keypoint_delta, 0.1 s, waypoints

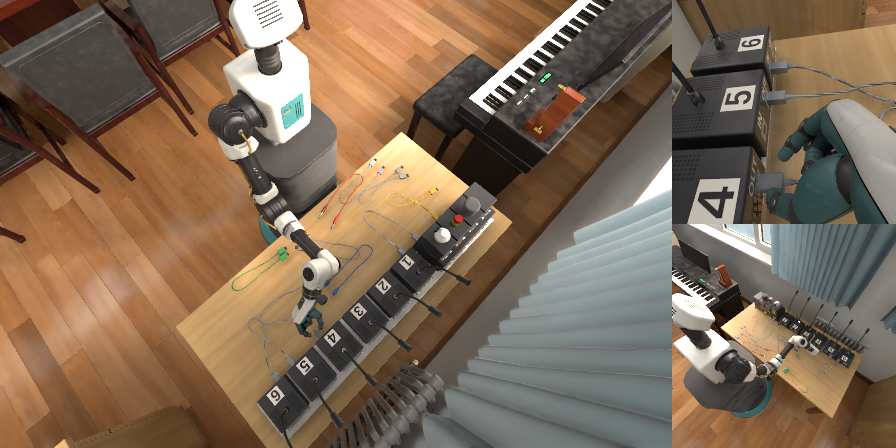R -72 1127 37, 41 72 -56, -87 11 -48, 15, tips 12 27 123, 15 69 125, 6 44 65, -10 41 59, -22 40 53. Base. Camera 1199, 0 94 35, 100 0 0

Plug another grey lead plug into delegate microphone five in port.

R468475525517499518514500506t502498501i500500501m500499506r500500504l500499503 B500500500
